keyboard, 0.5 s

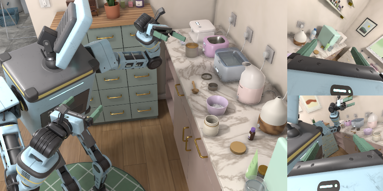R -244 583 730, 38 7 92, 92 9 -39, 110. L 103 500 1055, 64 7 -77, -70 -35 -62, 110. Camera 1792, -4 60 80, 100 6 0

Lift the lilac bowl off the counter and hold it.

L> d26 r17 s11 k5 q2
